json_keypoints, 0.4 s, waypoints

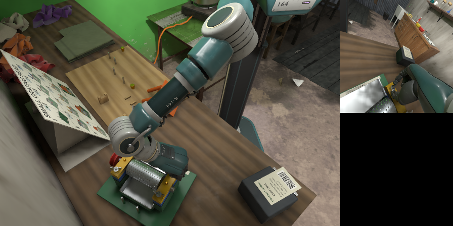R 524 -417 925, 0 0 -100, 6 100 0, 6, tips 11 32 124, 18 62 126, 6 44 74, -10 40 65, -21 39 59. Base. Camera 838 -440 1556, -64 4 -77, 8 100 -2
{"arm": {"points": [523.9, -416.4, 1045.1, 523.1, -429.3, 925.1, 524.7, -403.7, 925.1], "thumb": [11.3, 32.3, 124.1], "index": [17.5, 62.0, 125.7], "middle": [5.9, 43.8, 73.7], "ring": [-9.7, 40.0, 65.5], "little": [-21.1, 39.4, 59.1]}, "base": [0.0, 0.0, 0.000]}

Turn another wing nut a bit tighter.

{"arm": {"points": [534.3, -418.9, 1080.0, 545.7, -442.2, 962.0, 541.5, -414.8, 959.4], "thumb": [16.3, 30.2, 124.1], "index": [14.3, 63.3, 124.8], "middle": [5.9, 43.8, 74.0], "ring": [-9.7, 39.9, 65.5], "little": [-21.0, 39.4, 59.4]}, "base": [0.1, -0.1, 0.001]}
